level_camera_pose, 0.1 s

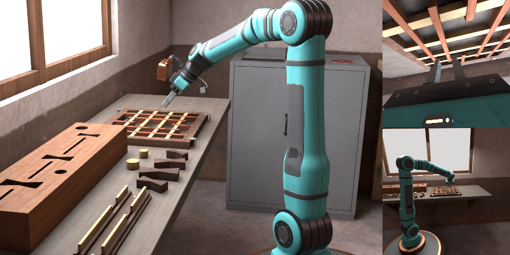R -87 455 1924, -59 80 12, -18 1 -98, 28. Camera 546, 0 28 96, 100 -1 0
R478614731441580512482501402028

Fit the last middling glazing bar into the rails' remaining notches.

R487603729441580512482501402050
